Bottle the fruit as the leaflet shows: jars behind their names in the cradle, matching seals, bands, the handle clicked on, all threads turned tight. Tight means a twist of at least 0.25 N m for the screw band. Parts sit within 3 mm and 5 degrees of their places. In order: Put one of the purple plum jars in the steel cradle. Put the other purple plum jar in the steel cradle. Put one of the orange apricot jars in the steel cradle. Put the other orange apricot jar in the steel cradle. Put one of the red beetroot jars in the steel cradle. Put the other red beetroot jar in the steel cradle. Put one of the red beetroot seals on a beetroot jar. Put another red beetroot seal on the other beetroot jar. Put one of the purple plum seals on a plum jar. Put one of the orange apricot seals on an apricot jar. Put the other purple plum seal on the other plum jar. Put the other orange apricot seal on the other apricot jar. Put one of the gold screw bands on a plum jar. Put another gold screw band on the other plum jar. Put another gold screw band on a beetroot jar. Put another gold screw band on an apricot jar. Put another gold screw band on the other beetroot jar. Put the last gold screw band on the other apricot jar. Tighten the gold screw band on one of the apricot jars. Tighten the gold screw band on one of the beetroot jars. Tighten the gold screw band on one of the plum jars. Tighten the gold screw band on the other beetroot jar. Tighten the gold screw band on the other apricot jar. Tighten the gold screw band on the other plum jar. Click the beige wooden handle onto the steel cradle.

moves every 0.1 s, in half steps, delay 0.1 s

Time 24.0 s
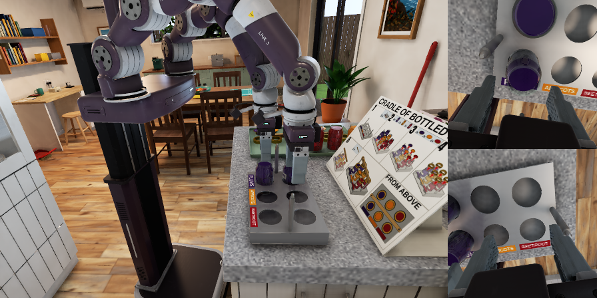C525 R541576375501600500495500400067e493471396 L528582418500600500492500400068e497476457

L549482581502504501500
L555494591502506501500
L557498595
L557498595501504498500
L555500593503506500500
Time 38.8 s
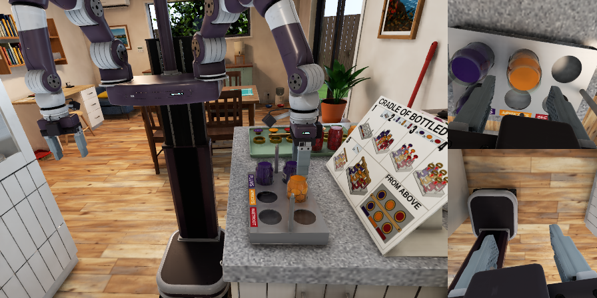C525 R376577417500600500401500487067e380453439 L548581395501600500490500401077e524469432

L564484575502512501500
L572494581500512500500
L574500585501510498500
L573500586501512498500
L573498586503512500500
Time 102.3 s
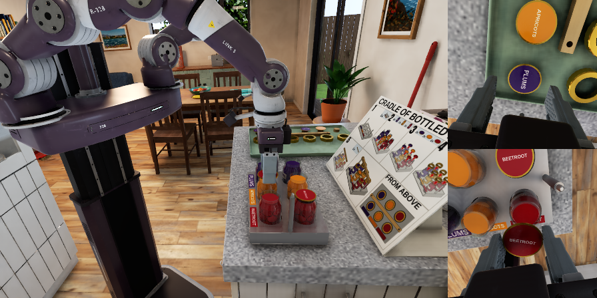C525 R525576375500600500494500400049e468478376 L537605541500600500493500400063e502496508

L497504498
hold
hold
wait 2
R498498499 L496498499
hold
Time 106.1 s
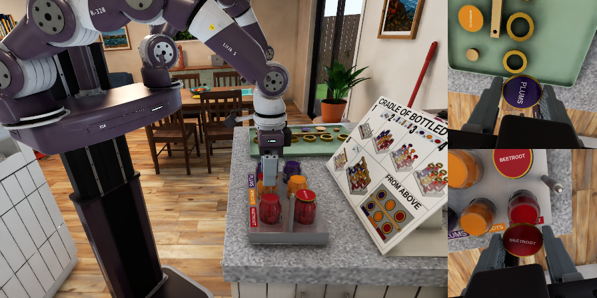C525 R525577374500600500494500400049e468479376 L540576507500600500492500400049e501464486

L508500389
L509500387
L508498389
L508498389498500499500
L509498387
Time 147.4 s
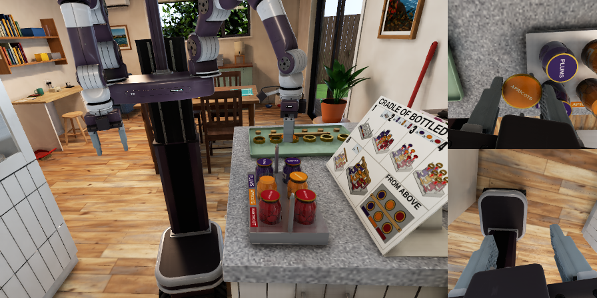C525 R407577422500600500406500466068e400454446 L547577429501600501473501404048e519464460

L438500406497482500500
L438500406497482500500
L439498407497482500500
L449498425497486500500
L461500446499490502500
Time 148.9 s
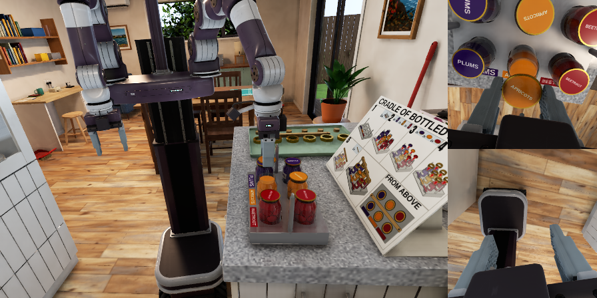C525 R407577422500600500406500466068e400454446 L526577395501600500494500400048e506473444

hold
L497512500
L497528500
L497542500
L498546499
L499538502
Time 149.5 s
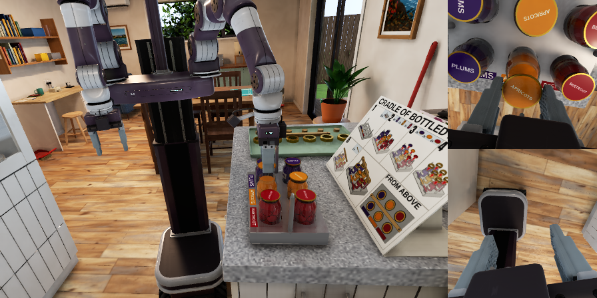C525 R407577422500600500406500466068e400454446 L526583395500600500494500400048e506478442

L498524503
L498512503
L498506503
hold
L499500502
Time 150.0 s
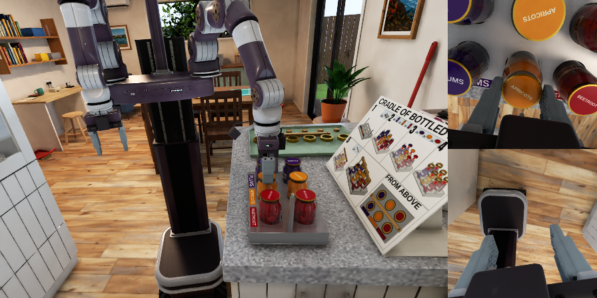C525 R407577422500600500406500466068e400454446 L526590395501600500494500400048e507483440

hold
hold
L499500502499502502511
hold
hold
hold
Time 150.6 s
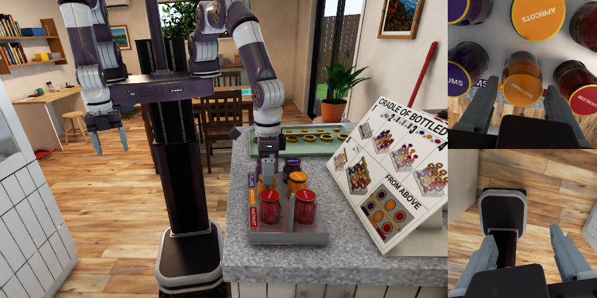C525 R407577422500600500406500466068e400454446 L526590395500600500494500400059e507483440

hold
L498494503
L499480502500502500500
L500464503501504498510
L503442512501508498500
L511430526500512500500
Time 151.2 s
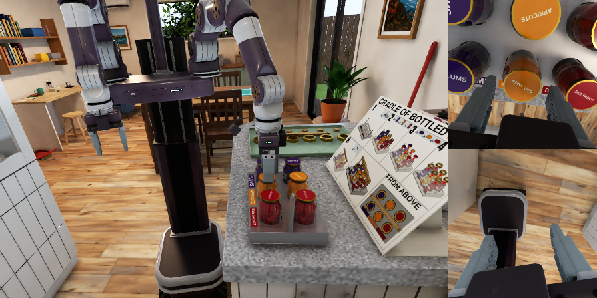C525 R407577422500600500406500466068e400454446 L526586395500600500492500400069e507480441

L528448553500514500500
L545478581500516500500
L552492594502516501500
L554498598502516501500
L556500599501516498500
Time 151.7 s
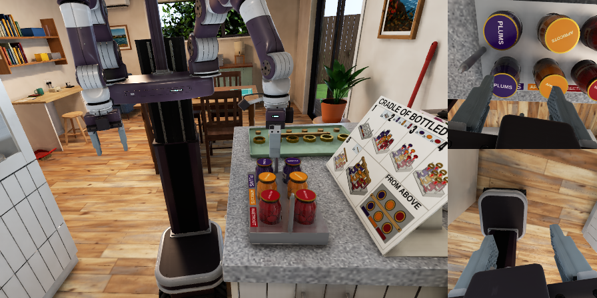C525 R407577422500600500406500466068e400454446 L535576411500600499479499402069e512467452

L555498601501516498500
L553496599503516500500
L553498599503516500500
L555498601501516498500
L555500601501516498500
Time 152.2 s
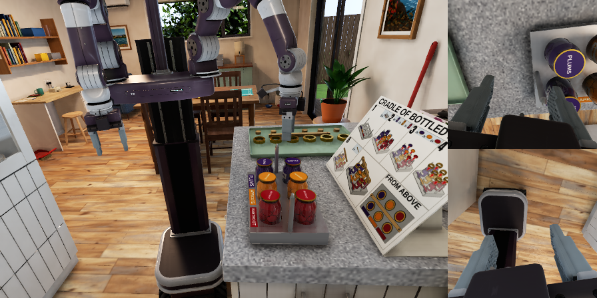C525 R407577422500600500406500466068e400454446 L551576437500600499464499407069e522462466

L554498598501516498500
L553498599503516500500
L555498601503516500500
L555498601502516497500
L555498601502516497500
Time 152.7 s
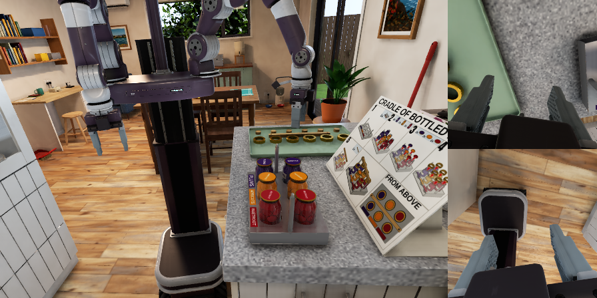C525 R407577422500600500406500466068e400454446 L566576464499600499450499413069e532461482

L553498599503516500500
L555498601503516500500
L553498599501514498500
L555498601501516498500
L553500599501516498500
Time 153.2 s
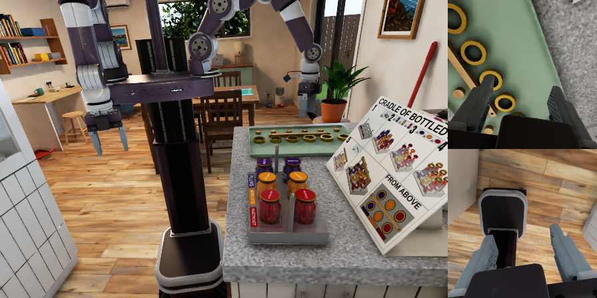C525 R407577422500600500406500466068e400454446 L581576490499600499438499422069e540463498

L548506590502516497500
L540518574504516498500
L525542546503516500500
L510562520501516498500
L502574504501516498500
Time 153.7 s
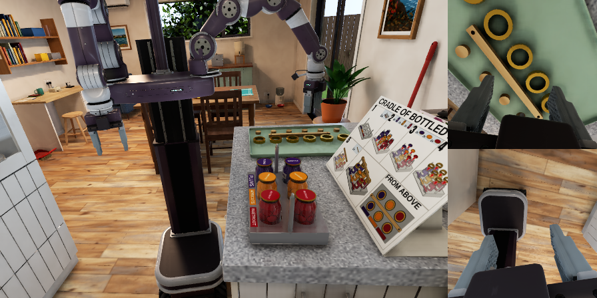C525 R407576422500600500406500466068e400454446 L593581511499600500426499433069e547472510

L500576500501516498500
L497576500500516497500
L497572500500514497500
L499560502501512498500
L499542502501510498500
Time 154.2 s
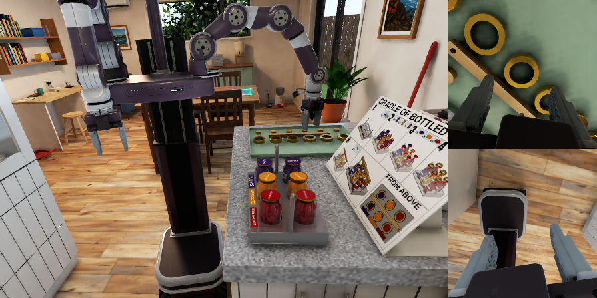C525 R407576422500600500406500466068e400454446 L593602511499600500417499444069e552488510

L498522499
L497506500
hold
hold
L499508502
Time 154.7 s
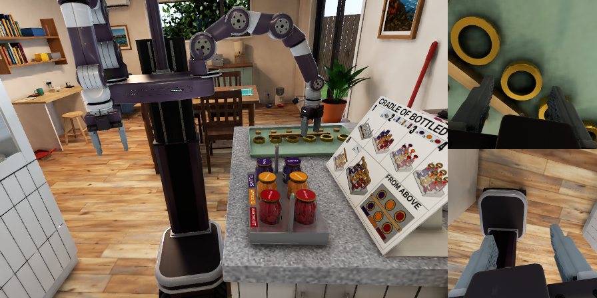C525 R407576422500600500406500466068e400454446 L593608511500600500415500448069e554493510

L499520502
L499526502
L500528500
L499522502
L497514500498500499477
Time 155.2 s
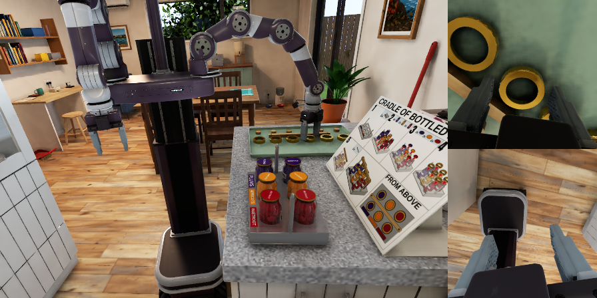C525 R407576422500600500406500466068e400454446 L594614511500600500415500448069e554499510

L497506500500502497500
hold
L496500502500502500500
hold
hold
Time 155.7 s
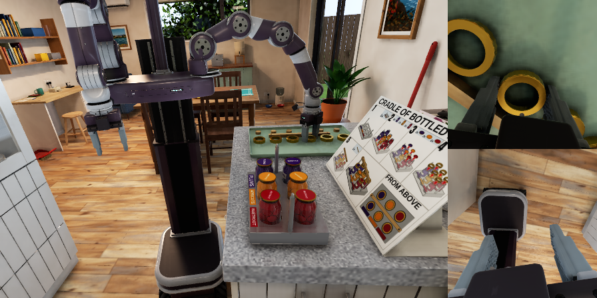C525 R407577422500600500406500466068e400454446 L594616511501600500414501449056e555500510

hold
L496490502
L496476502500498500500
L499450502500486500500
L497428500499470502500
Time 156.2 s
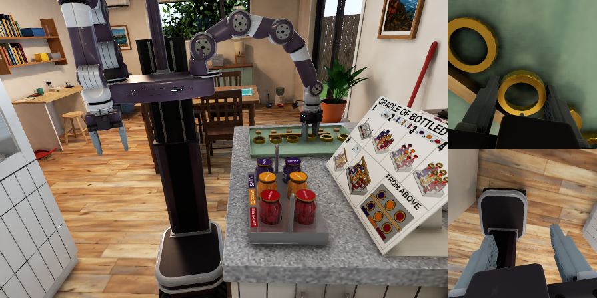C525 R407576422500600500406500466068e400454446 L593612511501600500415500447056e554498510

L497408500499454502500
L497392500499442502500
L497386500499436502500
L495392496499434502500
L486414475499434502500
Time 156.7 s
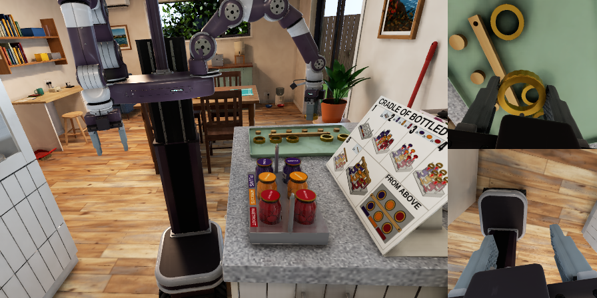C525 R407577422500600500406500466068e400454446 L593586511501600500450501413056e549477510

L474442451499434502500
L463470425499436502500
L456490405499436502500
L452498397499434502500
L451498399497434500500
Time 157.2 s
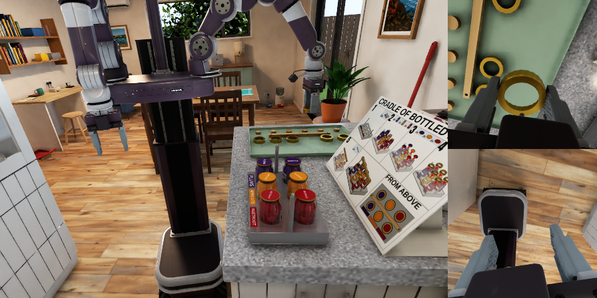C525 R407576422500600500406500466068e400454446 L585575493501600501510501401056e541464501

L448498399497434500500
L449498397496434502500
L452498397497434500500
L451498399497436500500
L450498400497436500500
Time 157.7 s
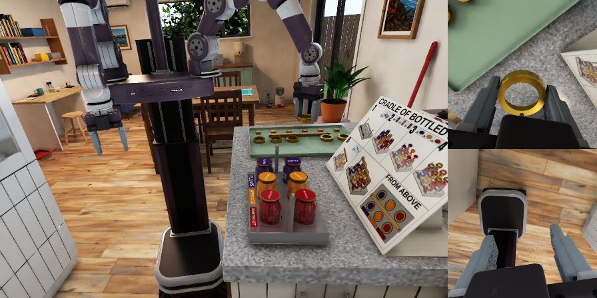C525 R407577422500600500406500466068e400454446 L572575465501600501567500426056e534462484

L450498400497434500500
L449498397497434500500
L451498399497436500500
L450498400497436500500
L450498400497436500500
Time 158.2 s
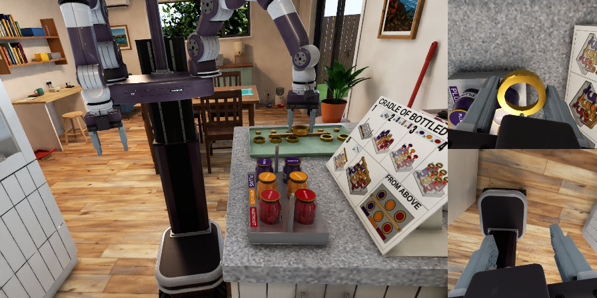C525 R407577422500600500406500466068e400454446 L559575438500600501598500478056e526464468

L453502403497434500500
L458506412497436500500
L471514441497450500500
L483518470497462500500
L492512491498480499500
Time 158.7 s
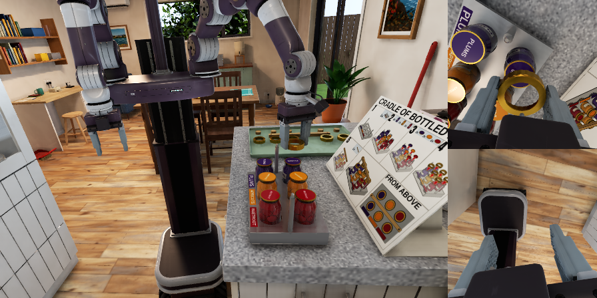C525 R407577422500600500406500466068e400454446 L549578416500600501595500533056e520470455

L496502499498494499500
hold
hold
L498508503494500498500
L496518505486500495500
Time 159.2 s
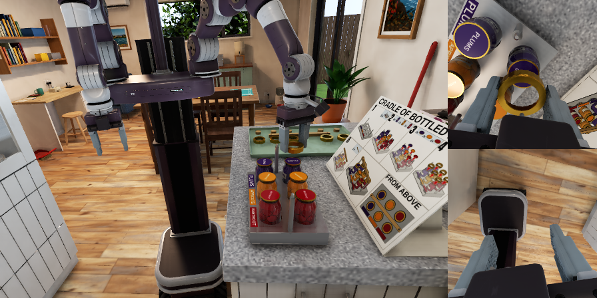C525 R407577422500600500406500466068e400454446 L549579415500600499593500538056e520471454

L497524508480500493500
L496526509477500490500
L494524508479500492500
L497520508483500492500
L498516506491500496500
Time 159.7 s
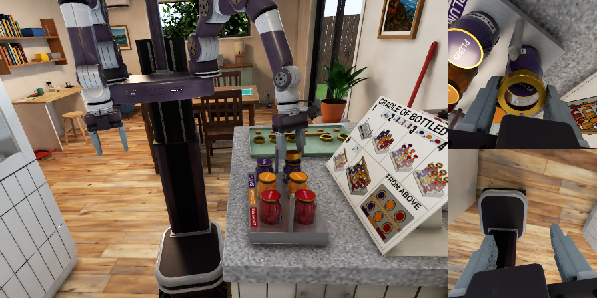C525 R407576422500600500406500466068e400454446 L548586417507598482593500538056e520471457

L499510502497500498500
L501506498
L501502496
L501498496
L498498496
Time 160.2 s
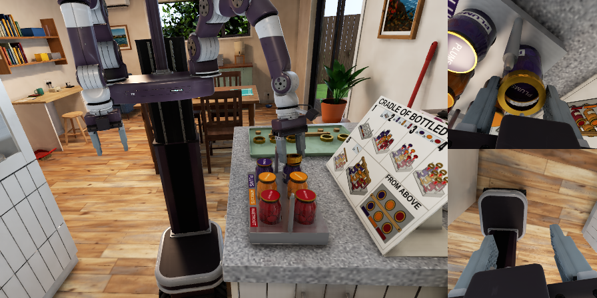C525 R407577422500600500406500466068e400454446 L549589416509597479592500538056e520474457

L497500498508500503500
L498500499515500506500
L500502500520500507500
L500502500520500507500
L499502502517500508500
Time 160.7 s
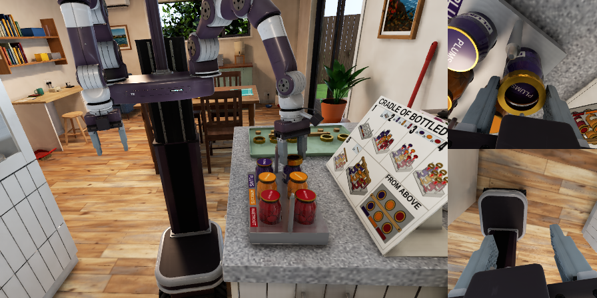C525 R407577422500600500406500466068e400454446 L549590415505599489593500538056e521476454

L496502505515500506500
L496502505
L496500505
hold
L498502503
